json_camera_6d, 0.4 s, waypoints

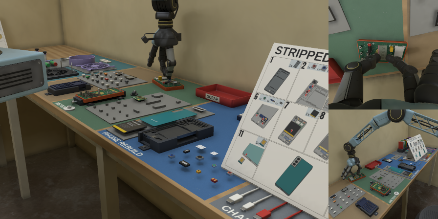R 10 -155 1513, 3 95 31, -36 -28 89, 12, tips 0 -19 176, 30 125 157, 0 17 178, -30 124 157. Camera 390, -2 -95 -32
{"arm": {"position": [0.010, -0.155, 1.513], "rotation": [-0.933, 0.133, -0.335, -0.359, -0.279, 0.891], "gripper": 0.012, "thumb": [0.000, -0.019, 0.176], "index": [0.030, 0.125, 0.157], "middle": [0.000, 0.017, 0.178], "ring": [-0.030, 0.124, 0.157]}}

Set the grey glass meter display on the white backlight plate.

{"arm": {"position": [0.010, -0.139, 1.518], "rotation": [-0.933, 0.133, -0.334, -0.359, -0.287, 0.888], "gripper": 0.012, "thumb": [0.000, -0.019, 0.176], "index": [0.030, 0.125, 0.157], "middle": [0.000, 0.017, 0.178], "ring": [-0.030, 0.124, 0.157]}}
